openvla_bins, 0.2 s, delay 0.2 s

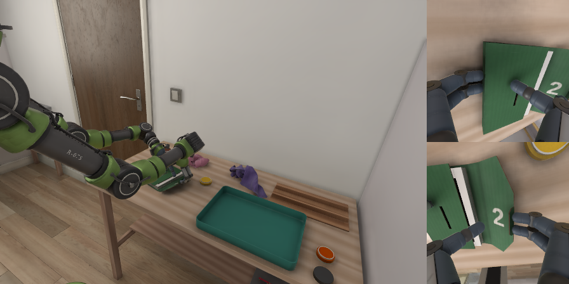R -166 178 1072, -12 89 44, 78 36 -51, 42, tips 0 -29 130, 12 30 131, -12 30 131. L -264 153 1192, 23 96 19, 76 -6 -65, 40, tips 0 28 129, 12 -29 131, -12 -29 130. Base. Camera 1412, 6 -91 -41

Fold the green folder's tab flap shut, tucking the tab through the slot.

118 122 134 128 128 128 73 128 128 128 128 127 128 128 128 128 128 128 128 128 128 128 51 128 128 128 128 128 128 128 128 128 128 128 128
